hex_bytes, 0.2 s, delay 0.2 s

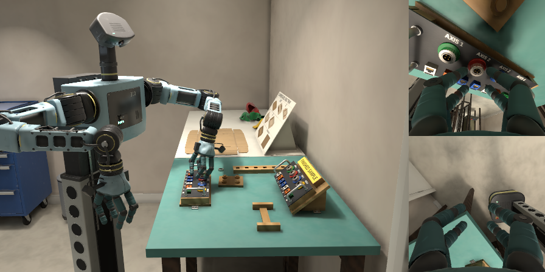R -247 450 844, 0 100 0, -85 0 53, 38, tips 18 -27 131, 19 27 131, -19 26 131, -19 -26 131. L -35 500 1288, -27 95 -16, 51 0 -86, 30, tips 19 23 131, 19 -23 131, -19 -23 131, -19 23 131. Base. Camera 561, -1 26 97, 100 3 0

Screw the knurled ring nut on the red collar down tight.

800800800800800800A9680080080080080080080080080080080080081B85680D63680B2CBBBC800800800800800800800800800800800800800800800
